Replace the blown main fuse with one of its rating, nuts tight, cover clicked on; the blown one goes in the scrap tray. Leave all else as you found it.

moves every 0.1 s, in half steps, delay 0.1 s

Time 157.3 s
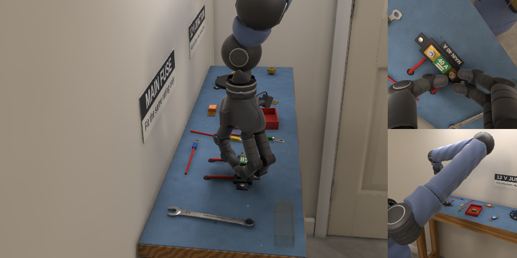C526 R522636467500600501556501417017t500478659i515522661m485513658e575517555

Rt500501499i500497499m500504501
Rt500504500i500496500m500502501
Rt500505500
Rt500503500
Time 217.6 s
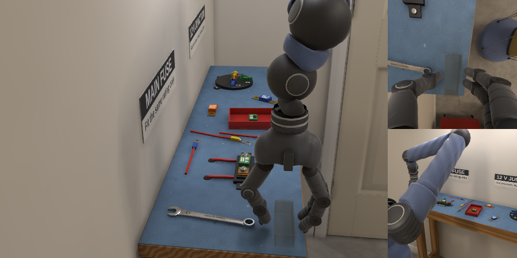C526 R537634424500600500599500484047t500465677i515534678m485534678e568511522

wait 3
Rt500505500i500495500m500495500
hold
Rt500505500i500495500m500495500
Rt500505500i500495500m500495500
Rt500505500i500495500m500495500
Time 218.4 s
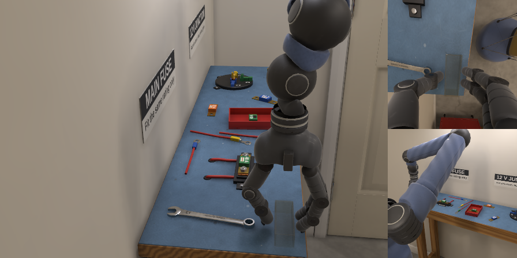C526 R537634424500600500599500484038t500469677i515530678m485530678e568511522

Rt500505500i500495500m500495500
Rt500501500i500499500m500499500
Rt500512496i500491497m500491497
Rt500524490i500481493m500482493
Rt500533484i500474490m500474490
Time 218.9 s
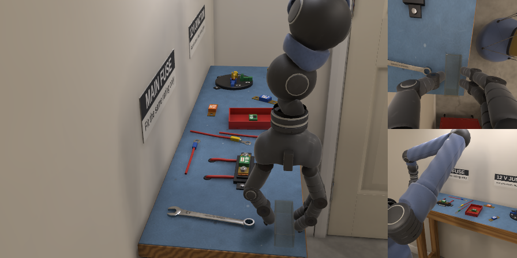C526 R537634424500600500599500484029t500474676i515526678m485526678e568511522

R501496497
R501492497i500474490
R502482499t500531486e508488498
R502470499
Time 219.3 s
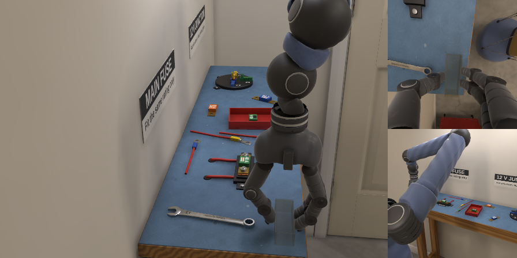C526 R537633424500600500599500484027t500475675i515525678m485525678e568511522

R499460509
R494456527
R487464552
R482478577
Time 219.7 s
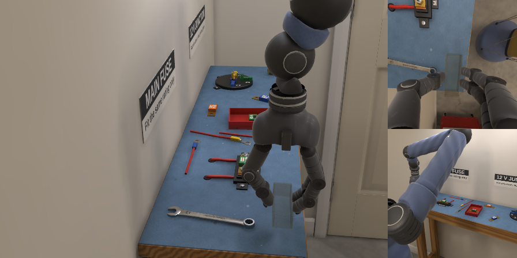C526 R536625428500600500599500484027t500475676i515525678m485525678e571506525

R479490593e520494571
R476496598e523496572
R475496598e524500570
R476496598e524504570
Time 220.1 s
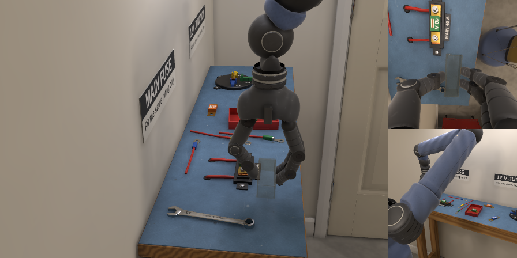C526 R531623449500600499599500484027t500475676i515525678m485525678e576504540

R478496595e525504566
R478496591e525504559
R481500578503502501500
R485504559
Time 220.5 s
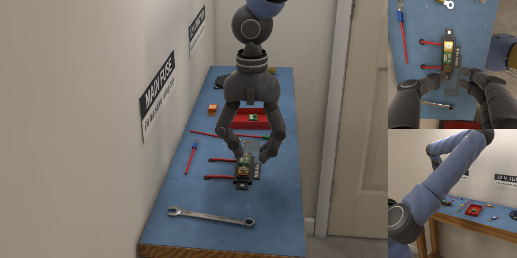C526 R526623469500600499599499484027t500475676i515525678m485525678e582504555

R493514536
R498522513
R500522500
R501516497
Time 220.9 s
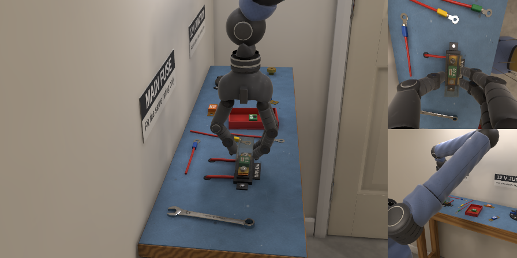C526 R524627476500600500599500483027t500475676i515525678m485525678e584507561

R501508497
hold
hold
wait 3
R499500503493500492500
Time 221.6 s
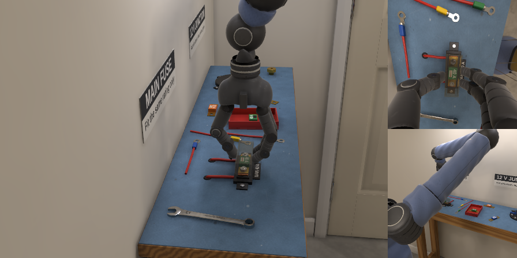C526 R524629476500600500599500483027t500475676i515525678m485525678e583508561

R494504506488500483500
R494506506
R497506499496500495500
R504502492
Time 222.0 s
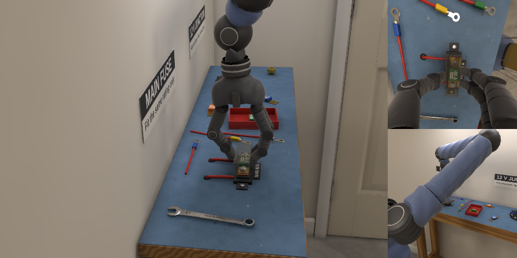C526 R523630477508600495598491483027t500475676i515525678m485525678e582512563

R508500491501500502500
R508500493504500505500
R506502494507500508500e501488489
R505504494507500510500
